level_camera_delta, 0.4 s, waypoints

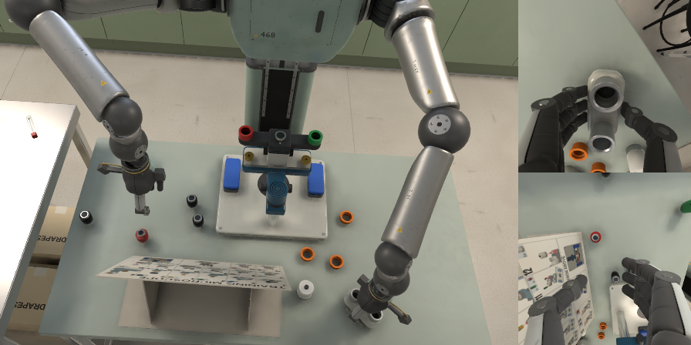R -232 967 538, 1 100 1, 5 -1 100, 52, tips 0 -35 145, 23 34 147, 0 34 147, -23 33 146. L 332 1145 322, -1 100 1, -75 0 -66, 41, tips 0 29 144, 23 -30 146, 0 -30 146, -23 -30 146. Base. Camera 1182, 4 84 54, 100 -5 0

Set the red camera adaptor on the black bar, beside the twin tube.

R455637477499499501501t500500500i500500500m500500500r500501500 L500499500500500500486t500463483i500524492m500522494r500524493 B500500500
